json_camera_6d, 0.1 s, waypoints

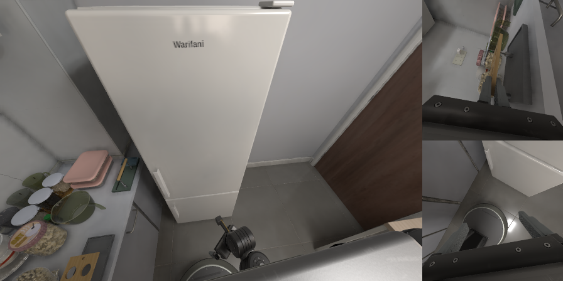R 40 457 640, -30 55 78, 63 -50 60, 110. L -462 562 495, -79 -40 47, 8 70 71, 8. Base. Camera 976, 0 -72 -70
{"right": {"position": [0.040, 0.457, 0.640], "rotation": [-0.720, -0.664, 0.199, 0.627, -0.502, 0.595], "gripper": 0.110}, "left": {"position": [-0.462, 0.562, 0.495], "rotation": [0.611, -0.599, 0.518, 0.077, 0.696, 0.714], "gripper": 0.008}, "base": [0.000, 0.000, 0.000]}

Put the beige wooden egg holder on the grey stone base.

{"right": {"position": [0.039, 0.457, 0.640], "rotation": [-0.723, -0.663, 0.196, 0.625, -0.507, 0.593], "gripper": 0.110}, "left": {"position": [-0.463, 0.561, 0.494], "rotation": [0.613, -0.594, 0.521, 0.072, 0.699, 0.712], "gripper": 0.000}, "base": [0.000, 0.000, 0.000]}
